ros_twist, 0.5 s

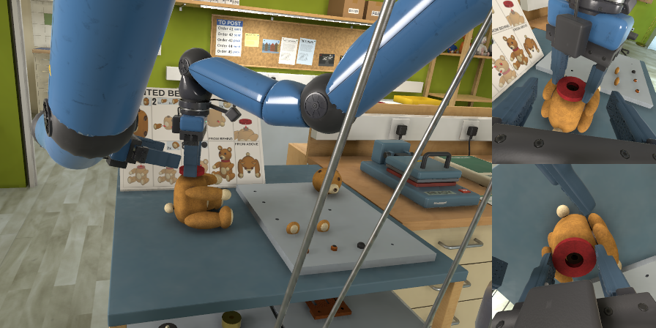R 606 -34 135, 0 1 -100, 86 -51 -1, 57. L 608 29 170, -2 -96 -29, -100 1 1, 94. Base. Camera -154 304 417, 80 -51 -31, -51 -86 8

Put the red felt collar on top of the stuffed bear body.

right_twist: {linear: {x: 0.001, y: 0.000, z: -0.016}, angular: {x: 0.00, y: 0.00, z: 0.00}}
right_gripper: {position: 0.072}
left_twist: {linear: {x: 0.000, y: 0.000, z: 0.000}, angular: {x: 0.00, y: 0.00, z: 0.00}}
left_gripper: {position: 0.094}
cmd_vel: {linear: {x: 0.000, y: 0.000}, angular: {z: 0.000}}
